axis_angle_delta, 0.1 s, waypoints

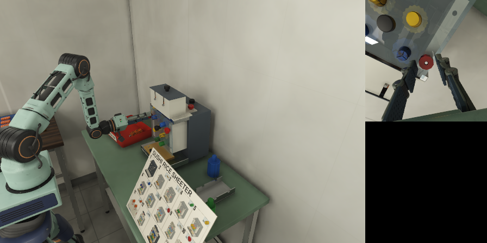R 595 261 240, 100 0 0, 0 70 -71, 41. Base. Camera 133 -830 841, 48 74 -48, 84 -54 0

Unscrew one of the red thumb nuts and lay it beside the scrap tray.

position: 0.6 0.1 0.0; rotation: 0.90 0.43 0.11 0.5
base: 0.0 0.0 0.0
